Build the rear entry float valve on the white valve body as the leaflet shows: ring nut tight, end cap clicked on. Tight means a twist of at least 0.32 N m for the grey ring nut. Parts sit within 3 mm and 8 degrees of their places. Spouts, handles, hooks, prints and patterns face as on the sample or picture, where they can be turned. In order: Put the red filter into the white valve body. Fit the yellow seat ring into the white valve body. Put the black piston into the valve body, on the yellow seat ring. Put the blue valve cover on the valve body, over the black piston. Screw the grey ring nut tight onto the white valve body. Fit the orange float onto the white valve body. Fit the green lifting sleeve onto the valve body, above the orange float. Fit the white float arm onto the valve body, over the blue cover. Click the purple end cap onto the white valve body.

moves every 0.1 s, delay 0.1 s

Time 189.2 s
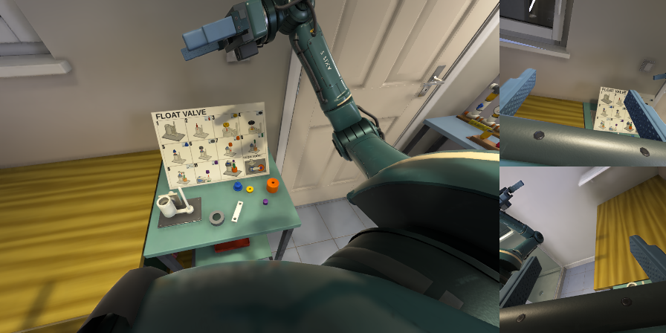C545 R478519338411522459467532589110e570563335 L395492243487507599599500513110e383560182 E470545

R524530521501513493460
R525530521502513492460
R525530521502513493460
R525531522501513493460
R526531522501513493460
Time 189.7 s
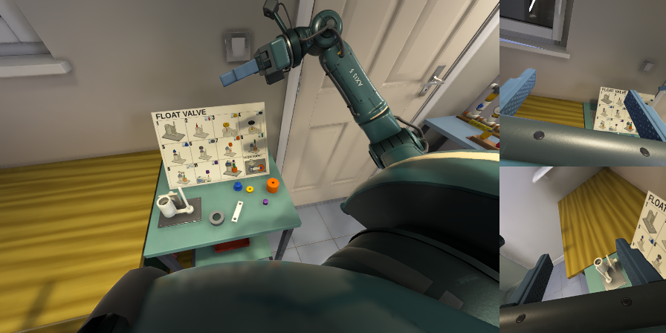C545 R492536350408535484495532595074e590565326 L395492243487507599599500513110e383560182 E470545

R526531522502513493460e526497481
R526531522502512493460e523495482
R525532522501512492460
R525531522501513492462
R525531522502513493500
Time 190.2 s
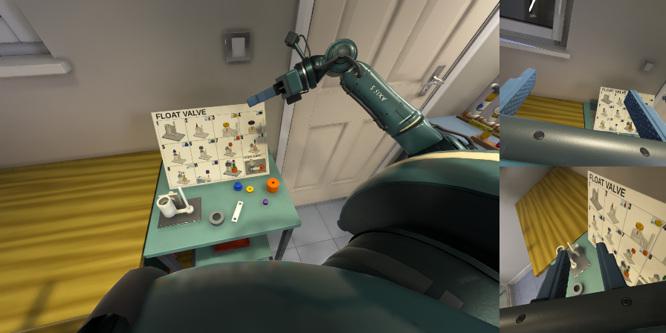C545 R506554363412547507523529593029e605562315 L395492243487507599599500513110e383560182 E470545

R524531523502513493500
R523531523502514493500
R522531523502514492500e509494491
R521530522501514492500
R519530523501514493500
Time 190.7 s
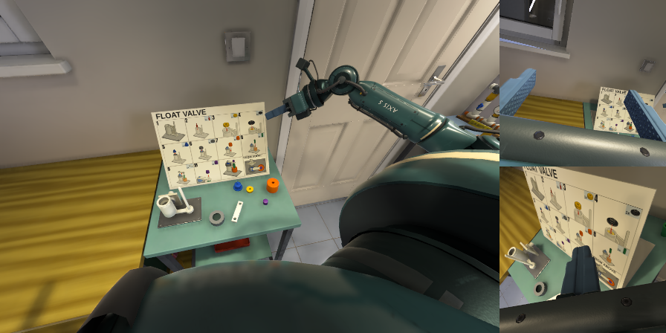C545 R520571375424558530549521584000e613556308 L395492243487507599599500513110e383560182 E470545

R516530523502514492500
R514529523502514492500
R510528523502514492500
R506527522501514492500
R502524519501513493500
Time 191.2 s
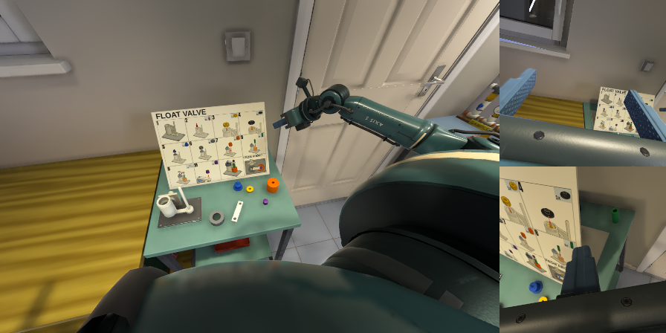C545 R528587388444567550572510568000e612558309 L395492243487507599599500513110e383560182 E470545

R499520517502511494500
R497515514502508496500
R496511510501506497500
R497507506
hold
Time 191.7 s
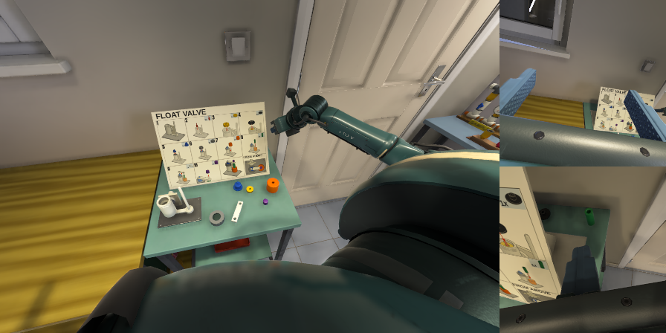C545 R527598397461570560584501554000e603570313 L395492243487507599599500513110e383560182 E470545

hold
hold
hold
R496500499
R491500498
R486500497499500499500
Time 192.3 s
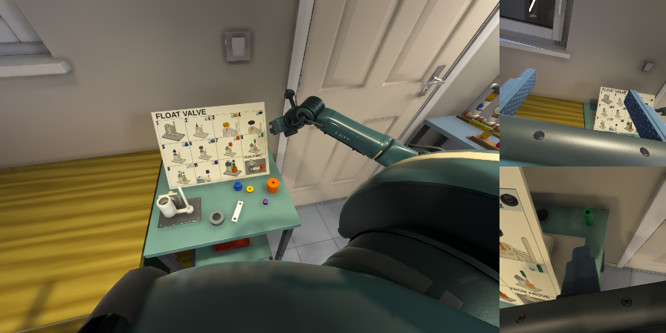C545 R526598397462570560585500553000e602571314 L395492243487507599599500513110e383560182 E470545

R483500496
R480500495500500500500
R477501495
R473500494
R471500493
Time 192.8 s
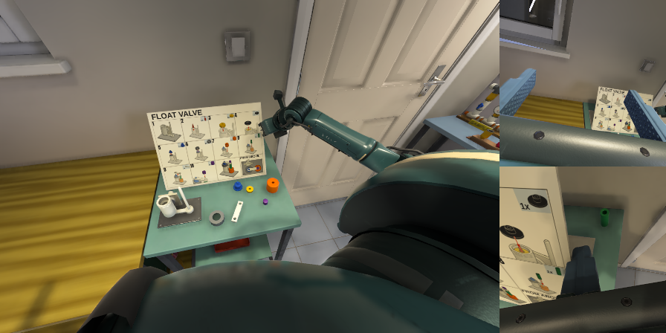C545 R516598395462571560585500553000e595575317 L395491243487507599599500513110e382560182 E470545

R469500493
R469501494
R469501494
R469500493
R469500493
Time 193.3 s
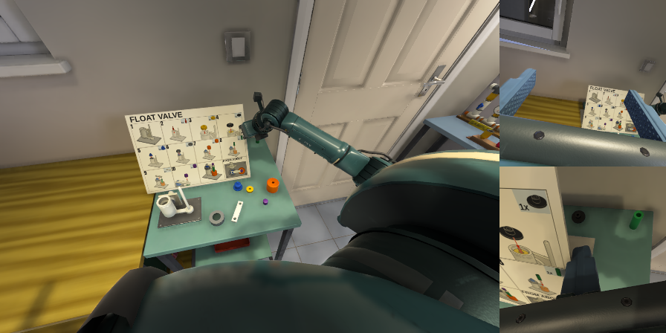C545 R500598392462571560585500553000e582581321 L395492243487507599599500513110e382560182 E470545

R470500494
R470501494
R469501493
R469500493
R470500493
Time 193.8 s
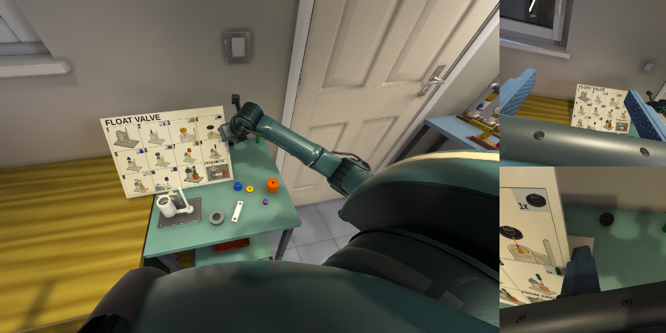C545 R482598388462571560585500553000e567584324 L395492243487507599599500513110e382560182 E470545

R470500493
R470501494
R471501494e477496504
R473500494e482491507
R476499495e485488508
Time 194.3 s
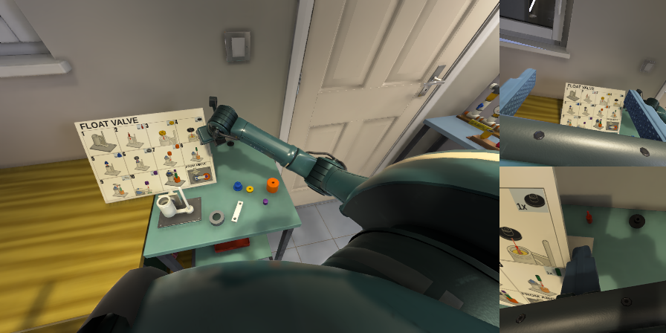C545 R466599384462571560585500553000e553585326 L395492243487507599599500513110e383560182 E470545

R478500495e486488507
R480500496e487488507
R481500496e487488506
R483501496e488491504
R485500496e489492503
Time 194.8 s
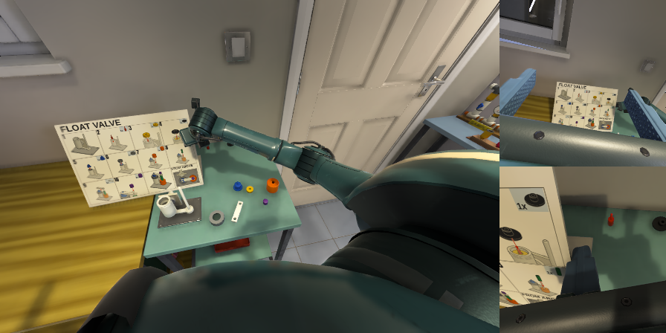C545 R454599382463571560585500553000e545578330 L395492243487507599599500513110e383560182 E470545

R487500497e490492503
R490500498e492493503
R494500499
hold
hold
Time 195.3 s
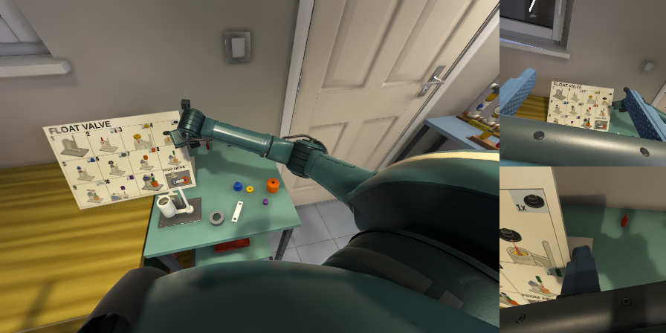C545 R448599380462571560585500553000e540575331 L395492243487507599599500513110e383560182 E470545

R500500500
R501500501
R509501503
R517502507
R522505515
R523508523500500500522
